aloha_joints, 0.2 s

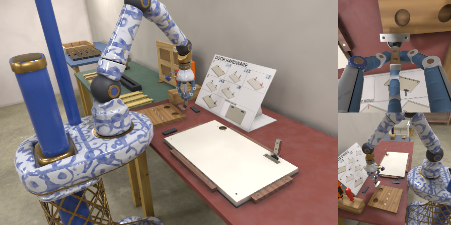R joints -15 28 2 109 0 43 -34, 480 122 111, -1 1 -100, 64 77 0, 12, tips 0 -15 146, 15 9 146, -8 5 145. Torso joints 586. Base. Camera -160 -903 610, 42 80 -43, 87 -49 -8
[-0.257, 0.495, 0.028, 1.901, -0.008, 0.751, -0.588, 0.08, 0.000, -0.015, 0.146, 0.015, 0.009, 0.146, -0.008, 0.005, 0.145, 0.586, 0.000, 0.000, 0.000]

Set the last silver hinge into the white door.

[-0.136, 0.497, 0.024, 1.891, -0.013, 0.758, -0.735, 0.00, 0.000, -0.003, 0.140, 0.000, -0.001, 0.138, 0.004, -0.002, 0.137, 0.586, 0.000, 0.000, 0.000]
